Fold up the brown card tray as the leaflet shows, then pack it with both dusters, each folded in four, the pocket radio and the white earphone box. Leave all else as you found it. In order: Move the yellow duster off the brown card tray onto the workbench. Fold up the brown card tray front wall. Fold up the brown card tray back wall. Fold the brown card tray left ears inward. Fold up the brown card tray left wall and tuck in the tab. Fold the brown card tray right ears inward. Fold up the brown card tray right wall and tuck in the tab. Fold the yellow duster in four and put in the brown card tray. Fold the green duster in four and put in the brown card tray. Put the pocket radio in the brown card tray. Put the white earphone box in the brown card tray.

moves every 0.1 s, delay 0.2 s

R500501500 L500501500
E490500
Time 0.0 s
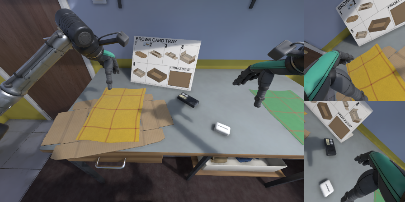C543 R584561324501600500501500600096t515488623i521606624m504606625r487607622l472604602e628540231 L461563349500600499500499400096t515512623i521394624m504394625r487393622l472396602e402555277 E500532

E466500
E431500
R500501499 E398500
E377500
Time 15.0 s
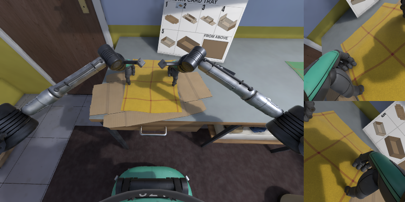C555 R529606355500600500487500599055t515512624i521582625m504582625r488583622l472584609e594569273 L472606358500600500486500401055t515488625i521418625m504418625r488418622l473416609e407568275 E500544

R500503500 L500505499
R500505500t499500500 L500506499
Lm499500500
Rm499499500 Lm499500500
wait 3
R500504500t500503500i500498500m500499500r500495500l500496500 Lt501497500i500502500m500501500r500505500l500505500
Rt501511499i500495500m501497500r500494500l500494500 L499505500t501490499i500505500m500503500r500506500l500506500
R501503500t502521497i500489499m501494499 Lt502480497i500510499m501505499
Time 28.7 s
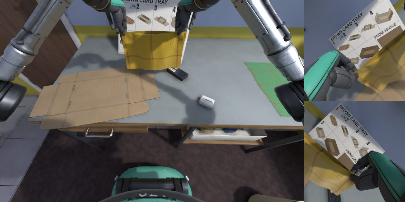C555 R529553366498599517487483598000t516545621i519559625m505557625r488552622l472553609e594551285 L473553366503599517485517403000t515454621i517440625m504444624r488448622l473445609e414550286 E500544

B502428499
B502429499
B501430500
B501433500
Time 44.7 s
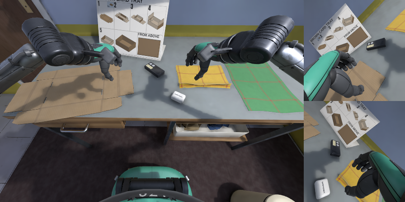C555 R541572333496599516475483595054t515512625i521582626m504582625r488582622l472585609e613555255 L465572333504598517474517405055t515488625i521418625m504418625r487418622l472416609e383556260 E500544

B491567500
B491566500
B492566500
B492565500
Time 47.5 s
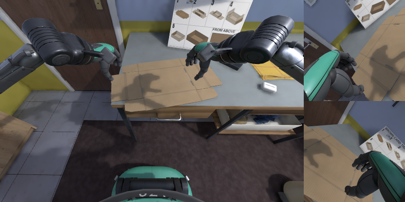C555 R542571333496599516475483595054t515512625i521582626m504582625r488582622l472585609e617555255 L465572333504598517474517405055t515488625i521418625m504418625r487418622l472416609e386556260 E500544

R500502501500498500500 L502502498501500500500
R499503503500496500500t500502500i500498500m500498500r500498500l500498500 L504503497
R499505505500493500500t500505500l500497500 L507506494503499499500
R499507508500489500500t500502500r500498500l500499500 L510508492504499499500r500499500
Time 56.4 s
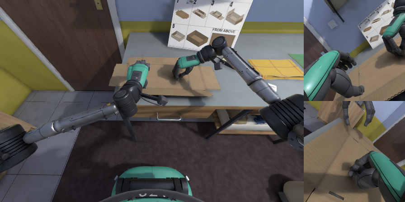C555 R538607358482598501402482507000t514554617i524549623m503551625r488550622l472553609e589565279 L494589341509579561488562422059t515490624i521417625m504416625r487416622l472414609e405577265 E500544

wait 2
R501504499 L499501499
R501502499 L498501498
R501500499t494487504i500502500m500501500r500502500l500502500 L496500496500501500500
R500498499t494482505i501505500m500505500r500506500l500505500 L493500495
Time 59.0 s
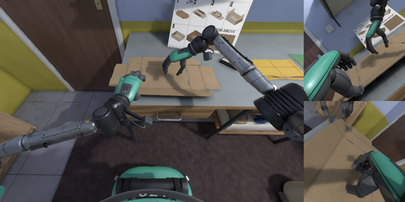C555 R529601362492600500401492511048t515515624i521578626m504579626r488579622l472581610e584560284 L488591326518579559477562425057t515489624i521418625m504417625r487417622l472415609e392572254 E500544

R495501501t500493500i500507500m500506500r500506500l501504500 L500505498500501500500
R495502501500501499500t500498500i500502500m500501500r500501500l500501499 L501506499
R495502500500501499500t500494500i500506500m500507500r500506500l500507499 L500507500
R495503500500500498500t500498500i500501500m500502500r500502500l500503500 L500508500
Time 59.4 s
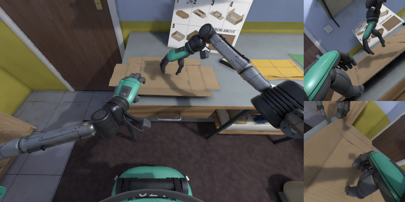C555 R527600362494600500401494511058t515510624i521584626m504583626r487584622l473585610e582560285 L488593325518579559476562425056t515488624i521418625m504418625r487417622l472416609e391572253 E500544

R496503500t500493500i500507500m500507500r500507500l500507499 L500507500
R496502500500500499500t500498500i500502500m500502500r500502500l500501500 L500507500
R496502500499500499500t500493500i500507500m500507500r500507500l500505498 L500507501
R495502500t500497500i500502500m500503500r500502500l500502499 L500507501
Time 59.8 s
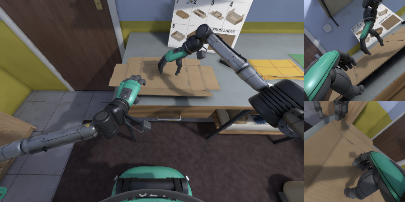C555 R525601362496600500401496511068t515505624i521589626m504588626r487589622l472591609e581559286 L488595325518579559476562425056t515488624i521418625m504418625r487417622l472416609e391573252 E500544

R495503500500500499500t500493500i500507500m500507500r500507500l500505498 L500507501
R495503500500500498500t500497500i500503500m500503500r500503500l500504498 L500507500
R496503500t500494500i500506500m500506500r500507500l500507497 L500507500
R496503500500500499500t500497500m501503500r500503500l500504498 L500506501
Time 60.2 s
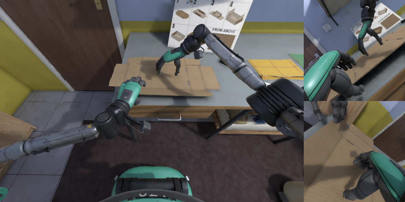C555 R523602362498600499401498511080t515499625i521594626m503594626r487595622l472594607e579559287 L488598326518579559476562425056t515488624i521418625m504418625r487417622l472416609e392573251 E500544

R497505500500500499500t500494500i500505500m501506500r500505500l500505498 L500506503
R497506500500500499500t500497500m500503500 L500505505
R498508500t500496500i500503500m500504500r500504499l500503498 L500504508e501498506
R499509499i500502500 L501503510
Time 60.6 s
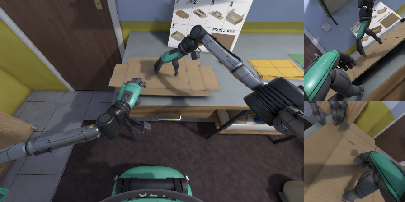C555 R522603362500600499401500511091t514493625i521600626m504600626r487600622l472600605e578559287 L488600327518579559476562425056t515488624i521418625m504418625r487417622l472416609e392574251 E500544

R500510500 L501502509
R500508500r500501500 L500502507
R499506500 L500501505
R499505499 L500501504
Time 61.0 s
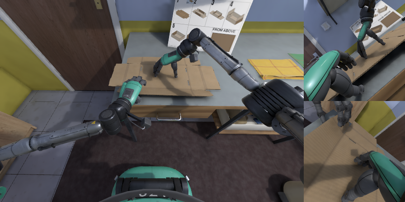C556 R522606362500600499401500511095t514492624i521601626m504602626r487602621l473598605e577560287 L488601330518579559476562425056t515488624i521418625m504418625r487417622l472416609e393574253 E500544

Rt501500500 L500500503
R500506500 L500501502
Rm500502500
Rt501501501
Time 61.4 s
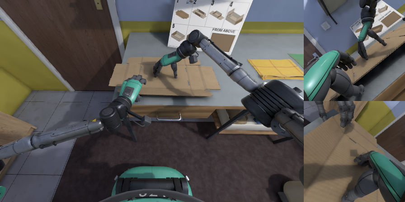C555 R521607363499600500401499511095t515490624i521601626m504601625r487603621l473598605e577561287 L488600332518579559476562425056t515488624i521418625m504418625r487417622l472416609e393574254 E500544

L500501501
Rt501502501
Rm500503500
L500501501
L500501502
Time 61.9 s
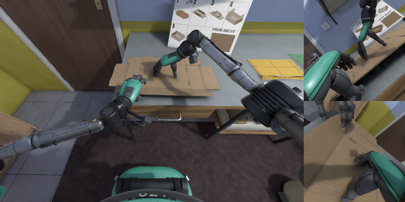C555 R521607363499600500401499511095t515491624i521601626m504601625r487603621l473598605e577561287 L488600332518579559476562425056t515488624i521418625m504418625r487417622l472416609e393574254 E500544

R500506499t501502501m499503500 L500501505
R500506499500500500500 L500501507
L500499507
R500507500499500501500m500504500 L500497506
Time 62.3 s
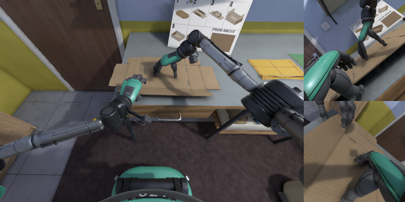C555 R521607363499600500401499511095t515491624i521601626m504601625r487603621l473598605e577561287 L488600333518579559476562425056t515488624i521418625m504418625r487417622l472416609e394574255 E500544

Rm500503500 L500495506
Rt501503501 L500494505
Ri500502499 L500493505
Rt500509502i499499500m500497500 L501492505
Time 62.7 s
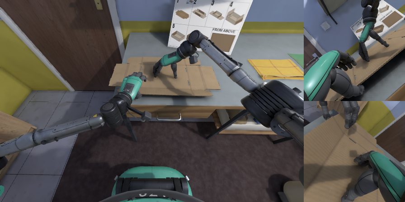C555 R521607363498600500401499511096t515490624i521601626m504604625r487603621l473598605e577561287 L489598335519579559476562425056t515489624i521418625m504418625r487417622l472416609e394573256 E500544

Rt500515503i499496501m500495501 L501492506
Rt500519504i500495501m500494501 L500492506t499498500
Rt501516504i500498501 L500493507t499497500
Rt501512503i500501500 L500494507t499496500
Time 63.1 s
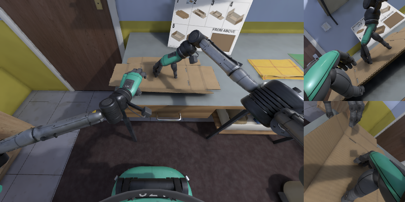C555 R521607363499600500401499511094t515491624i521597627m504603625r487603621l473598605e577561287 L489595337518579559476562425058t515491625i521418625m504418625r487417622l472416609e395572258 E500544

Rt501508502i500503499m500498500 L501494508t500494500
R500507499t501506501i500503499m500499500 L501494508
R500507499t501505501 L501494508t501492499
Rt501504501i500504499m501500500 L500495508t501491499e501494507
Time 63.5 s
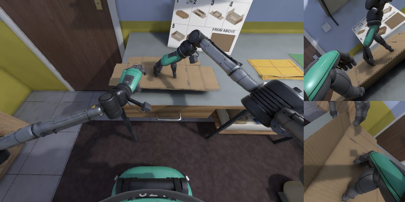C555 R521607363499600500401499511088t514495625i520595627m503600625r487603621l473599605e577561287 L489592340518579559476562425060t514493625i521418625m504418625r487417622l472416609e395572260 E500544

Rt502503501i501505499 L501496509t501490499
Rt502501501i501505499m500501500 L501496510t501489500
Rt502500500i501504499 L501497510
L501497510t503488500
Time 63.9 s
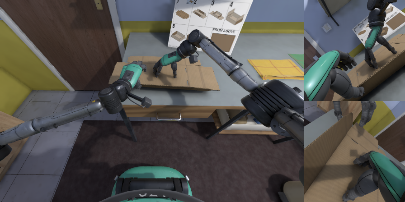C555 R521607363499600500401499511089t513495625i521597627m504600625r487603621l473599605e577561287 L489590343518579559476562425059t513492624i521418625m504418625r487417622l472416609e396570262 E500544

Rt503500500i500502499 L501498510
Rt504500501 L501499511t503489499
L502500511
Rt504501501 L502500511
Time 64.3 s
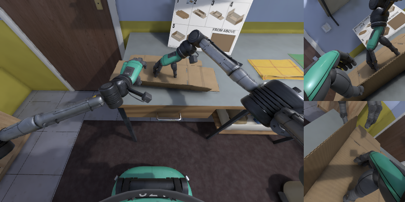C555 R521607363499600500401499511092t511493624i521599626m503601625r487603621l473599605e577561287 L489589347518579559476562425056t514489624i521418625m504418625r487417622l472416609e397570264 E500544

L501501511
Rt504503501i500503499 L501502511
L501504511
L501504511t502495500
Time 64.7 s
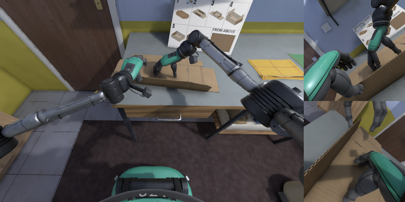C555 R521607363499600500401499511091t511493624i521598627m503601625r487603621l473599605e577561287 L489588351519579559476562425053t515486624i521418625m504418625r487417622l472416609e398570266 E500544

L501505510
Rt504502501 L500506509t501498501
L500506507t501499501
Rt504501501i500504499 L500505505t500500501
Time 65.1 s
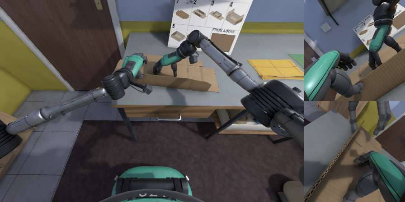C555 R521607363499600500401499511091t511493624i521597627m503601625r487603621l473599605e577561287 L490589355519579559476562425051t516483624i521418625m504418625r487417622l472416609e400570267 E500544

Rt504502501 Lt499501500
Rt504503501i500502499 L500505502t499501500
Rt504504501 Lt499502500
Lt498502500
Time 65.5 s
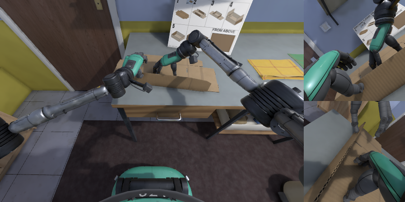C555 R521607363499600500401499511093t511493624i521601626m503601625r487603621l473599605e577561287 L490589356519579559476562425052t517485625i521418625m504418625r487417622l472416609e400570267 E500544

Rt504502501i500501500
L499505500t498501500
Rt504501501l499502499 L499505498
L497505494
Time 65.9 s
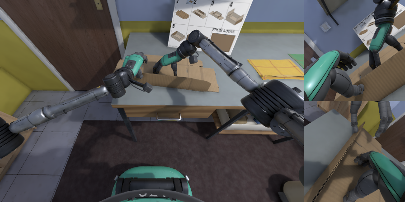C555 R521607363499600500401499511093t511493624i521601626m503602625r487603621l473599605e577561287 L490589356519579559476562425055t516488624i521418625m504418625r487417622l472416609e400570267 E500544

Rt504500500 L496505491t498499500e493496495
Ri500501500 L496505488
L496505486500501501500t499500500i500503500m500502500r500503500l500502500
L497507484t500493500r500506500l500506500
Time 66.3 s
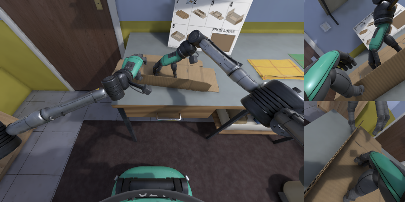C555 R521607363499600500401499511093t511493624i521601626m504601625r487603621l472600605e577561287 L489590353519579559476562425057t516490624i521418625m504418625r487417622l472416609e398570265 E500544

Rm500501500 L498507483500502500500t500491500i500504500
L500507482500503500500t500489499i500504500m500502499r500504500
L501508482500503500500t500490499i500505500m500503500r500504500l500503500
L503507483t500490498i499506499m500505499r500504500l500504500
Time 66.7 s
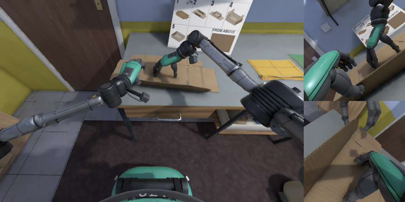C555 R521607363499600500401499511094t511492624i521601626m504601625r487603621l472600605e577561287 L488592346520579559474562426050t515485625i521421625m504420625r487422622l472421609e395570261 E500544

Rt504500501 L504507484499502500500t500490498i499506499m500506499l500503500
L506506487t501491498i500507499m500506499
L508506489t501492499i500506500m500505500r500503500l500503500
L510505492t499505502i500499501m500500501l500502500
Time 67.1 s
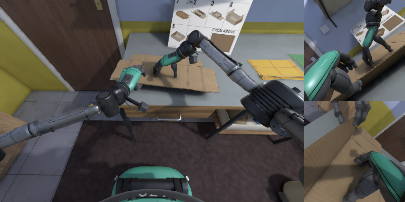C555 R521607363499600500401499511093t511492624i521601626m504601625r487603621l472600605e577561287 L489594339521579558472562426032t515473623i520428624m504426624r487426622l472425609e393571258 E500544

L510505493t499504502i500501501m500503501r500505500l500504500
L511505493t499506502i500498501m500501501r500503500e505504504
L511505493t500494499i500504499m500502500r500504500l500505500
L511504494t500500501i500502500m500502500l500502500
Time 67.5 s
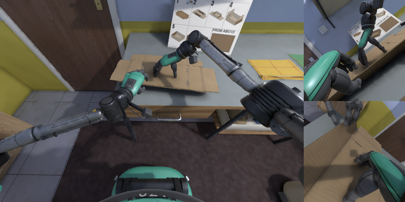C555 R521607363499600500401499511093t511492624i521601626m504601625r487603621l472600605e577561287 L493595335522579558472561426029t515474624i521430625m504429625r487430622l472428609e396573258 E500544

L512504494t500497500i500505500m500505500r500504500l500504500
L513505496t500499501
L514506499t500496500i500505500m500505500r500504500l501504500
L515507501t500497499i500502499m500501499
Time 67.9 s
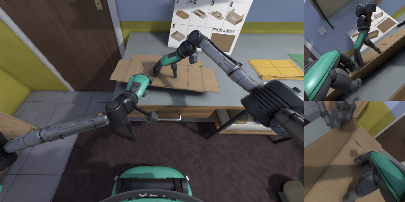C555 R521607363499600500401499511093t511492624i521601626m504601625r487603621l472600605e577561287 L497596332522579558472562426024t515472624i521434625m504433625r487434622l472432609e399576259 E500544

L516507502t500493498i500504499m500502499r500503500l500503500
L516506502t501492498i500504499m500502499r500505500l500505500
L514505502t501492498i500505499m500503500r500504500
L510504502t501494498
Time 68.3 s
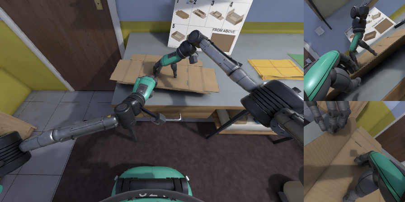C555 R521607363499600500401499511093t511492624i521601626m504601625r487603621l472600605e577561287 L504598333521579558472561426015t515466623i521438625m504436624r487438622l472436609e405580262 E500544

L506503502t500495499i500503499m500502500r500501500
Lt500496499i500503500m500502500r500501500l500501500
Lt500495498i500504499
Lt501494498i500505499m500502499r500502500l500502500
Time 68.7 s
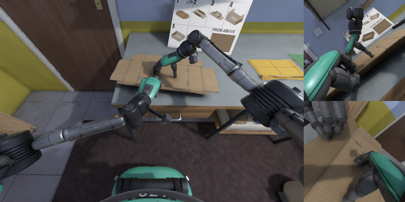C555 R521607363499600500401499511093t511492624i521601626m504601625r487603621l472600605e577561287 L507599333521579558472561426004t516460622i521442624m504439624r487442622l473440609e408581262 E500544

Lt501492497i500506498m500503499
L501502500t501493498
R501506499 Lt500495499i500504499m500501500r500501500l500501500
R501505499 Lt500497499i500503499
R502501499 L501501500t500499499i500501499
R502498500 L502500499t500500499i500501500
R501495503500502500500t503501501 Lt500501500i500499500m500499500r500498500l500498500
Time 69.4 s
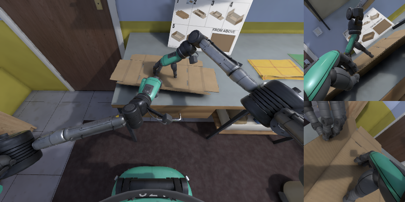C555 R521607363499600500401499511094t511492624i521601626m504601625r487603621l472600605e577561287 L507599333522579558472562426001t516459622i521442624m504442624r487444622l472442609e408581262 E500544

R501494507500504500500t502499500 L503499499t500499500i500501500r500499500l500499500
R501495513500506500500 L502500500t501500500i500499500m500498500r500498500l500498500e500497504
R502498519500508501500 L502500501t500501500i500498500m500497500r500497500l500497500
R502500522500509500500 L501501503t500509501i500491501m500492501r500491500l500492500
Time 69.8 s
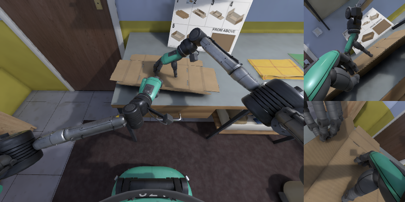C555 R522605364499600499401499514094t515492624i521601626m504602625r487603621l472600605e576559288 L508599332522579558472561426004t516460622i521442624m504441624r487443622l472441609e408581263 E500544

R503501523500510500500 L502501503i500496501m500497501r500493500
R503502522500510500500 L501501503t499513502i500492501m500493501r500490500l501491500
R503502520501509500500 L502501503t499506501i500498500m500498500r500496500l500495500
R501504514501506500500 L502500505t499508501i500494500m500494501r500494500l500494500
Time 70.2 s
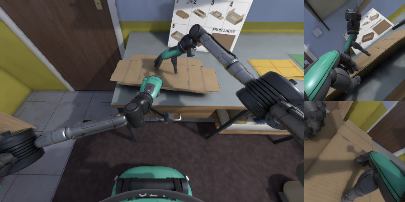C555 R523604373498600499404498528095t515491624i521601626m504602625r487603621l472600605e570555291 L509599333522579558472561426017t516468623i521436625m504436625r487435622l472434609e409581264 E500544

R501506509501504500500 L503500506t500503501i500498500m500498501r500499500l500498500
R500508504 L503500507t500505501i500496500m500496501r500497500l500497500
R500508502 L503500506r500498500
R500508500 L501500504t500502500
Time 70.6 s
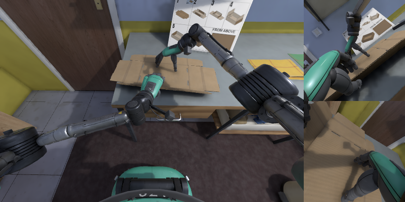C555 R524606379498600500406498535095t515491624i521601626m504602625r487603621l472600605e565553292 L510598336522579557472561426030t515476624i521431625m504431625r487430622l473428610e411581265 E500544

R500507500t500501500 L500500503
R501507500 L500501502
R501507500t500502501
hold
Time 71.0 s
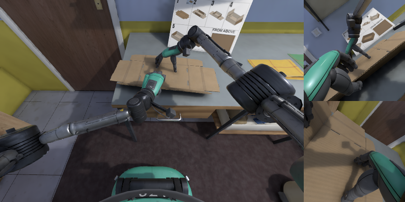C555 R523607379498600500406498535096t515490624i521601626m504602625r487603621l472600605e564553293 L510598338522579558472562426034t515478625i521429625m504429626r487428622l473426610e411581266 E500544

Rt499503501m500501500
Rt499504501
Rm501501500
hold
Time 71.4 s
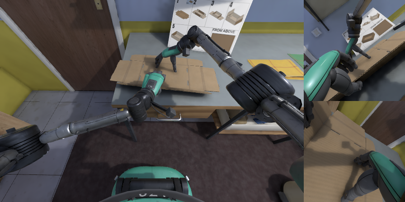C555 R523607379498600500406498535096t515490624i521601626m504602625r487603621l472600605e564553293 L510598338522579558472562426034t515478624i521429625m504429626r487428622l473426610e411581266 E500544

Rt499504501
Rt499505501
L499502502
hold
hold
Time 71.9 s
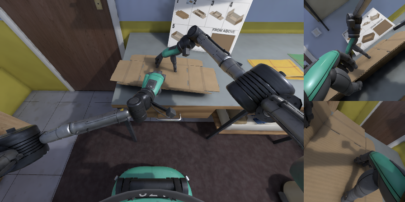C555 R523607379499600500407499536096t515490624i521601626m504602625r487603621l472600605e564553293 L510598338522579558472562426034t515478624i521429625m504429626r487428622l473426610e411581266 E500544

Rt499506502
Rm500500501
hold
L501500501
Rt499506501 L501499503
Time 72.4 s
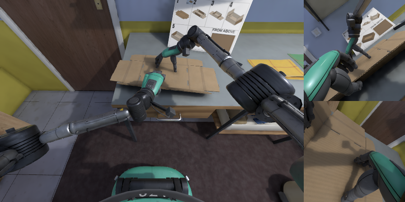C555 R523607379499600500407499536096t515491624i521601626m504602625r487603621l472600605e564553293 L510598338522579558472562426034t515478624i521429625m504429626r487428622l473426610e411581266 E500544

R501508500499500500500 L501497505
L501495506
L501494507
Rt499506502 L501494508
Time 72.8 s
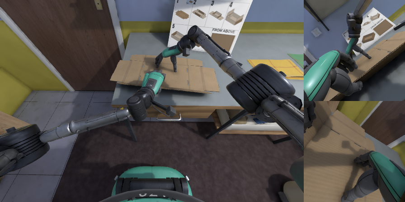C555 R524607379499600500407499536095t515491624i521601626m505603625r487603621l472600605e564553293 L510597339522579558472561426035t515479625i521429625m504429626r487428622l473426610e412580267 E500544

L501495508t500498500
Rt499507502m499499500 L501495509
L501495509t500496499
Rt498506501 L501495510
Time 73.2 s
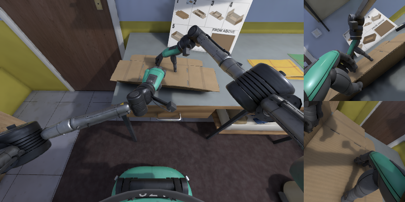C555 R524607379499600500407499536095t515491624i521601626m505603625r487603621l472600605e564553293 L511594342522579558472561426037t515481625i521429625m504429626r487428622l473426610e412579269 E500544

L501496510t500495499
L502497510t500494499e501494508
L502497511
L502498512t500493499
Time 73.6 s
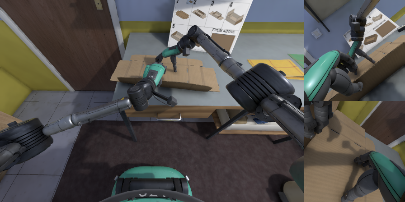C555 R524607379499600500407499536095t515491624i521601626m504603625r487603621l472600605e564553293 L511592345521579557472561426038t515481625i521429625m504429626r487428622l473426610e414578272 E500544

L502499511t500492499
Rt499507501 L502500511
L501501512t500491499
L501501512t500490499
